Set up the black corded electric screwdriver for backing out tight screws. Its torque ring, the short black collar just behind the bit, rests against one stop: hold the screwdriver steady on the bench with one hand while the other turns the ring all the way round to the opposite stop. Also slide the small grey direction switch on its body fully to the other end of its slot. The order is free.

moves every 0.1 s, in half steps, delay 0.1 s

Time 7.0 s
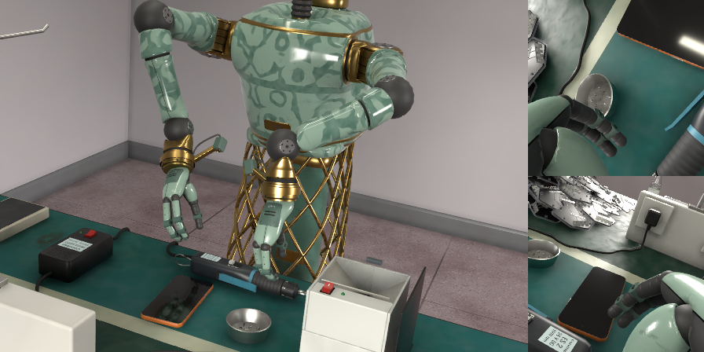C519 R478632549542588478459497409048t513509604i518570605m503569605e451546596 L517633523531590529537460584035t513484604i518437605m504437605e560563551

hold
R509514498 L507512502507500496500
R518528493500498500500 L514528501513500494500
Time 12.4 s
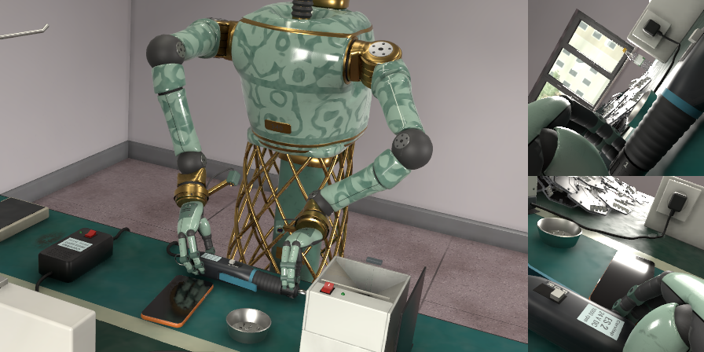C519 R485647545541588479461496408032t513517604i517562605m503562605e458561591 L524646530494581442533557575030t512482604i516440606m504440606e574587558

L497496497534500485500t501500500i501500499
L497496497534500485500t500499500i501500500
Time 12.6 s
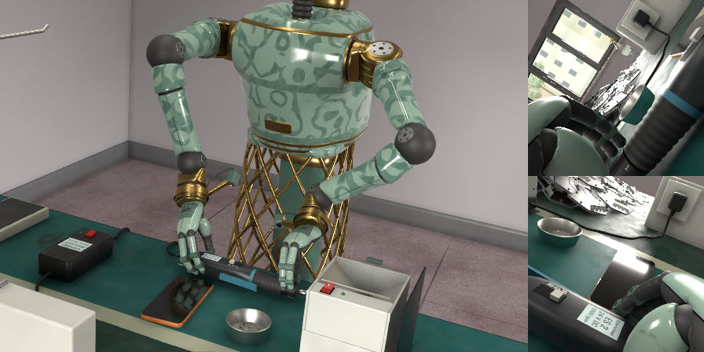C519 R485647545541588479461496408032t513517604i517562605m503562605e458561591 L524646529498587451536546581036t512485604i517437605m504437606e575584557

L495496497534500485500
L495496497534500485500
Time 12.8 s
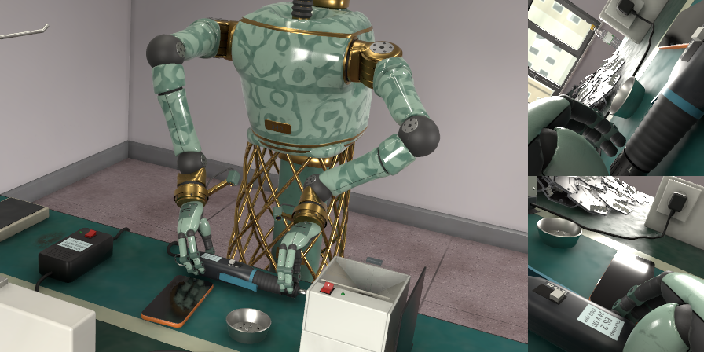C519 R485647545541588479461496408032t513517604i517562605m503562605e458561591 L524646529503593463538533586036t513485604i517437605m504437606e575579555

L496498495534500485500
L497498497534500485500e488474492
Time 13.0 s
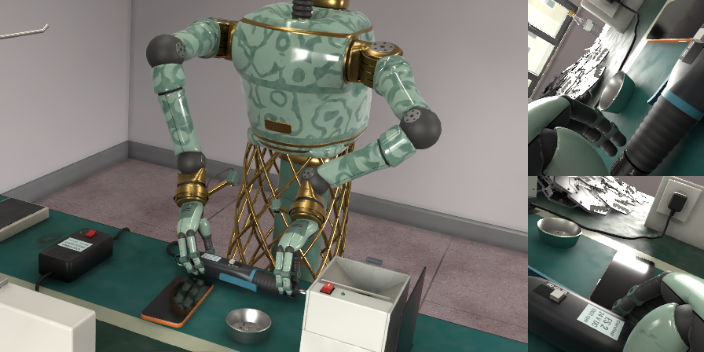C519 R485647545541588479461496408032t513517604i517562605m503562605e458561591 L524645529508597475539519590035t512484604i518437605m504437606e575575554

L497498497534500485500m500501499
L497500497534500485500
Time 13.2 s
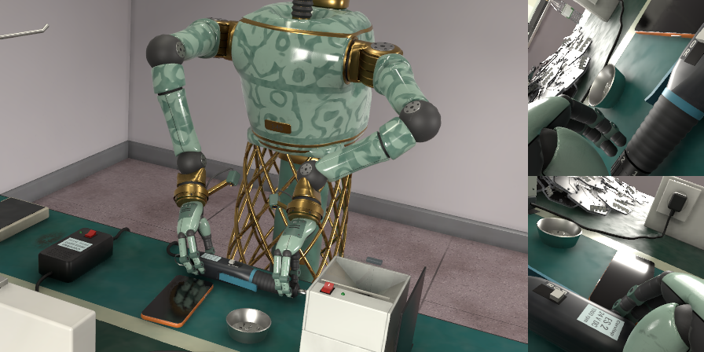C519 R485647545541588479461496408032t513517604i517562605m503562605e458561591 L524645528514598488540505592035t512484604i518437605m504437606e574572553

L496500495536500484500
L496500495536500484500
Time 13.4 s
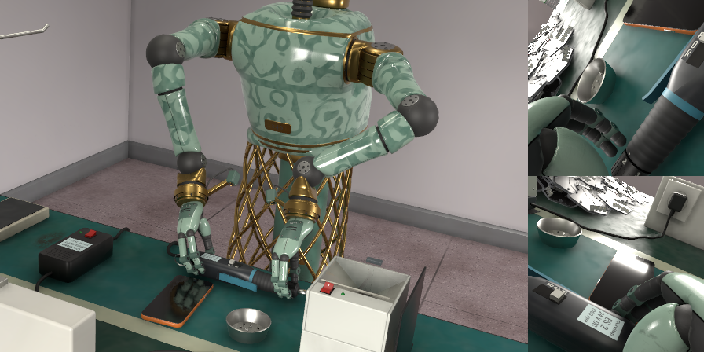C519 R485647545541588479461496408032t512517604i517562605m503562605e458561591 L524645528520598501540491591035t512484604i518437605m504437605e572570552

L497500497534500485500
L499502498534500485500e463510499
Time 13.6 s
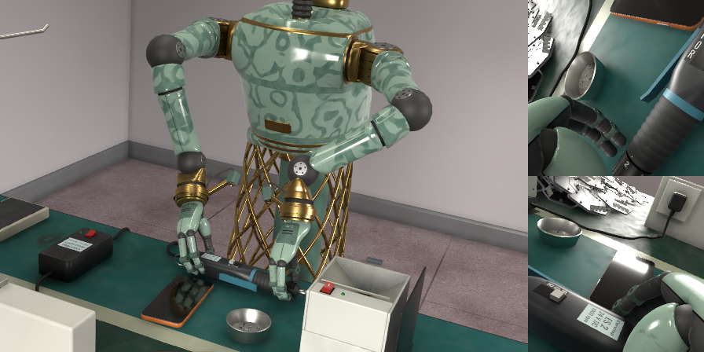C519 R485647545541588479461496408032t513517604i517562605m503562605e458561591 L523645528526596514539476589035t512484604i518437605m504438605e568567551

L496502498534500485500
L497502500533500486500
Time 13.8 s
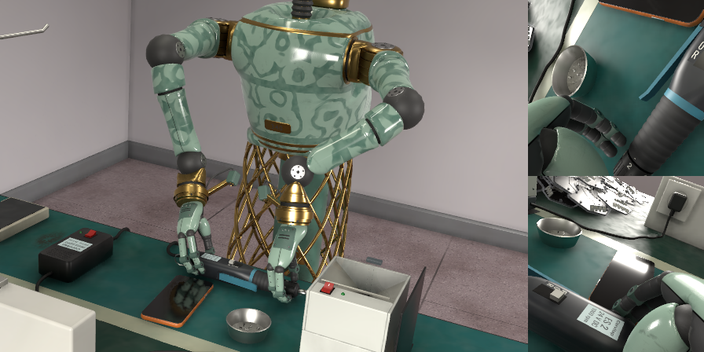C519 R485647545541588479461496408032t513517604i517562605m503562605e458561591 L523645527531591526537463585035t512484604i518437605m504438605e565568551

L498502501524500488500
L500502503515500493500
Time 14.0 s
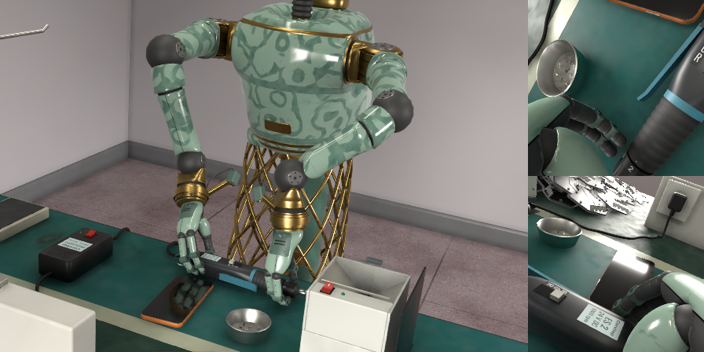C519 R485647545541588479461496408032t512517604i517562605m503562605e458561591 L523646527535586538535451580035t512484604i518437605m504438605e560570551

L501500504
hold
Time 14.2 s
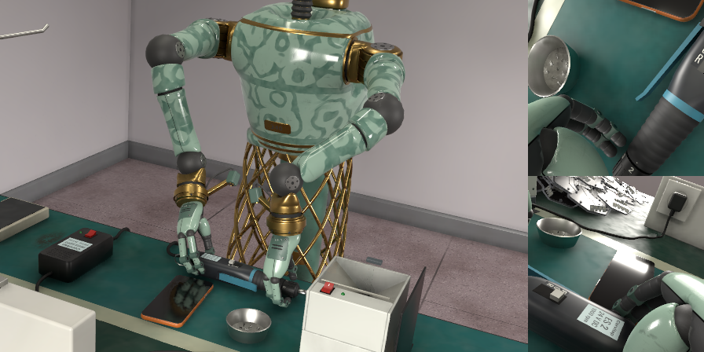C519 R485647545541588479461496408032t513517604i517562605m503562605e458561591 L523646527538582543533445576035t512484604i518437605m504438605e557571552

hold
hold
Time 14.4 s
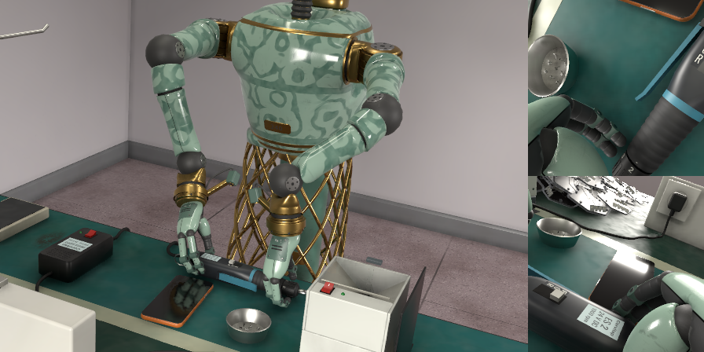C519 R485647545541588479461496408032t513517604i517562605m503562605e458561591 L523646527538582543533444576035t512484604i518437605m504438605e557571552

L501500504t500495500i500505500m500504500
L502502506
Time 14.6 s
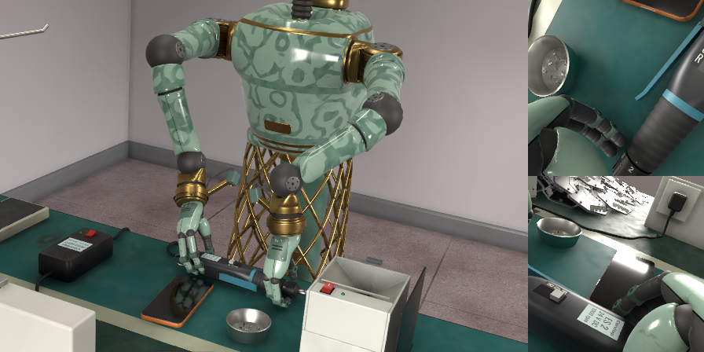C519 R485647545541588479461496408032t513517604i517562605m503562605e458561591 L523646527538582543533444576034t512484604i518437605m504438605e557571552

Li500505500m500504500
L502502506t500501500i500505500m500504500
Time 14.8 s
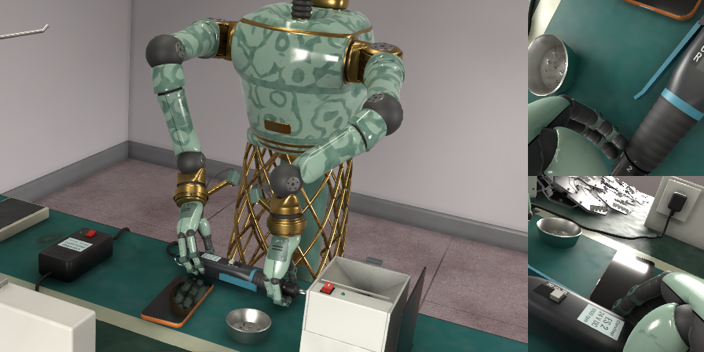C519 R485647545541588479461496408032t513517604i517562605m503562605e458561591 L523646527538582543533444576028t512481604i518441605m504441605e557571552

Li500505500m500504500
Li500505500m500504500
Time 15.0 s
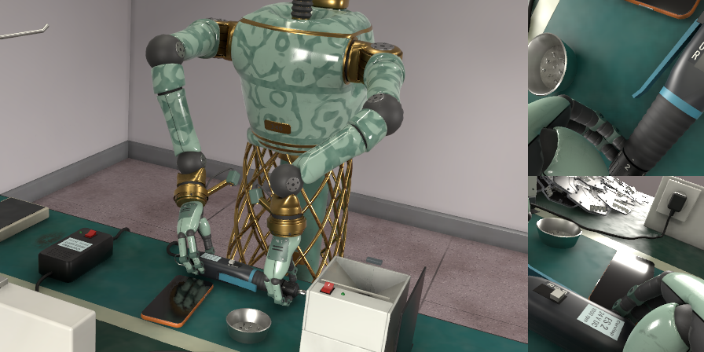C519 R485647545541588479461496408032t513517604i517562605m503562605e458561591 L523646528538582543533444576026t512482604i518443605m504443605e557571552

L501498504496500501500i500499500m500504500
L501498504490500503500m500504500
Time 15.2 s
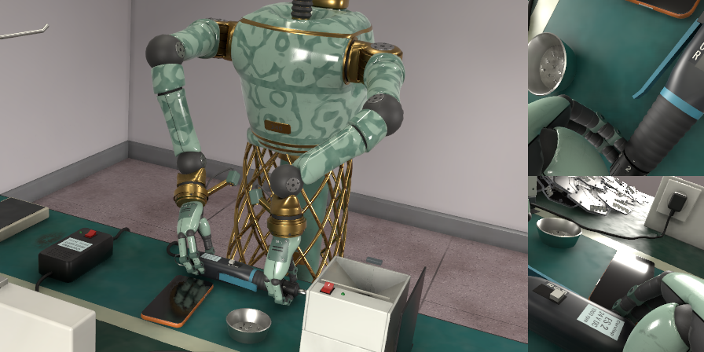C519 R485647545541588479461496408032t512517604i517562605m503562605e458561591 L523647527538582543533445576025t512483604i518445606m504445605e557571552

L502496506479500509500m500504500
L504496507469500513500t501491498i500507498m500501499
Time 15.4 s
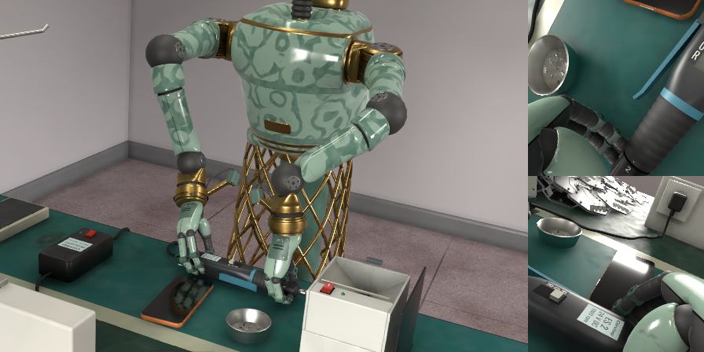C519 R485647545542588479461496408032t512517604i517562605m503562605e458561591 L523647527536585539534449579026t512483604i518443605m504447605e559570552

L503498510466500515500t502481496i499513497m500504498
L503498510466500515500t502475492i499517494m500507496
